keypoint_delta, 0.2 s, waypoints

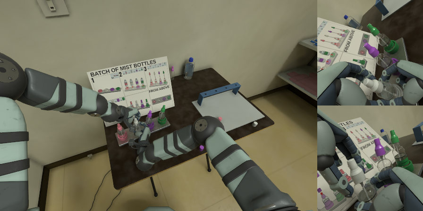R -115 605 399, -71 25 66, 68 0 73, 23, tips 14 21 105, 20 55 105, 4 57 105, -8 36 47. L -118 559 392, -1 100 0, -44 0 -90, 36, tips 13 -15 105, 20 -63 105, 5 -63 105, -8 -33 55. Base. Head 0 48. Camera 661, 0 75 67, 100 0 0

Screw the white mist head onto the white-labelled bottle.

R500501499511500511491500490t501526491i499489496m500489496r500500500 L501499501520500495481499506t500500500i500500500m500500500r500500499 B500500500
